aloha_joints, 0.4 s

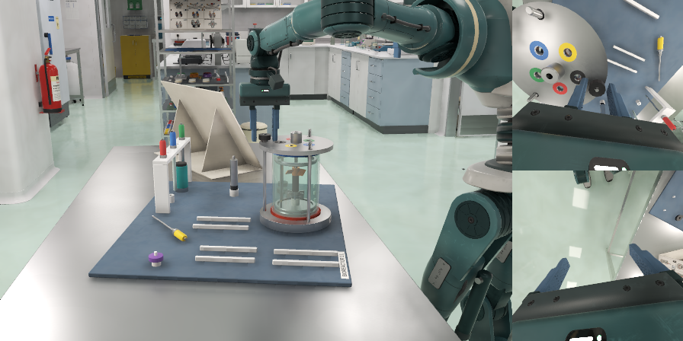R joints 117 30 -96 103 -65 92 -108, 407 -88 378, 0 0 -100, 0 100 0, 110. L joints 59 109 -70 115 -85 77 160, 277 509 218, 1 0 -100, 46 89 0, 36. Torso joints 467. Base. Camera -744 1142 474, 83 -49 -27, -51 -86 0
[1.021, 1.903, -1.215, 2.011, -1.481, 1.340, 2.795, 0.33, 2.048, 0.527, -1.684, 1.803, -1.142, 1.605, -1.881, 1.00, 0.467, 0.000, 0.000, 0.000]

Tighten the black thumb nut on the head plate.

[1.021, 1.902, -1.215, 2.009, -1.481, 1.340, 2.787, 0.00, 2.047, 0.527, -1.684, 1.802, -1.142, 1.605, -1.881, 1.00, 0.467, 0.000, 0.000, 0.000]
